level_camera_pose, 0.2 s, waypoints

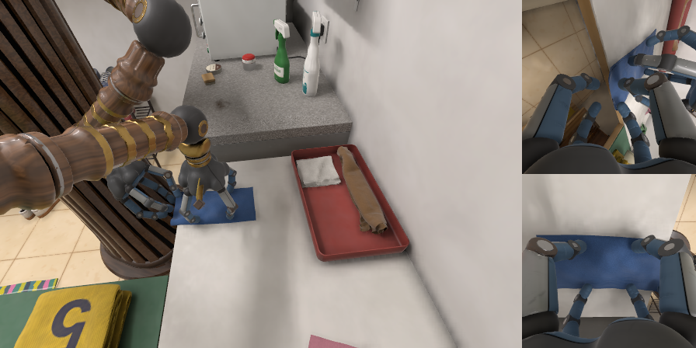R -171 580 424, -1 100 1, -77 -1 64, 114, tips 0 -67 179, 67 0 179, 0 67 179, -66 0 178. L -312 589 433, 74 64 -20, 62 -54 57, 53, tips 0 36 178, 36 0 179, 0 -36 179, -36 0 179. Base. Camera 1419, -4 74 68, 100 5 0
R457645356499600501423499564114t500500500i500500500m500500500r500500500 L422647358574564480562446557053t500500500i500500500m500500500r500500500 B500500500

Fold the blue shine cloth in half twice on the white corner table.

R457645356500600500423500564115t500501500i500501500m500501500r499500500 L424647358574564480562446557054
